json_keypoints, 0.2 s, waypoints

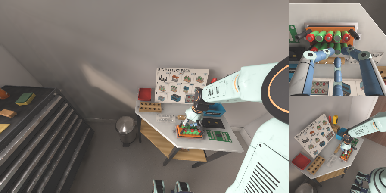R 388 -50 99, 0 -2 -100, 50 87 -2, 20, tips 0 -18 146, 16 9 146, -16 9 146. Base. Camera 54 215 682, 69 5 -72, 7 -100 0
{"arm": {"points": [387.7, -47.4, 218.9, 377.7, -66.9, 99.2, 397.7, -32.2, 98.6], "thumb": [0.0, -17.7, 146.1], "index": [15.5, 8.5, 146.3], "middle": [-16.1, 9.3, 146.2]}, "base": [0.0, 0.0, 0.000]}

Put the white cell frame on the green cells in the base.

{"arm": {"points": [387.7, -47.3, 219.0, 376.7, -68.7, 99.3, 398.8, -30.4, 98.7], "thumb": [0.0, -20.0, 146.1], "index": [17.8, 9.6, 146.4], "middle": [-16.7, 9.7, 146.3]}, "base": [0.4, 0.6, 0.000]}
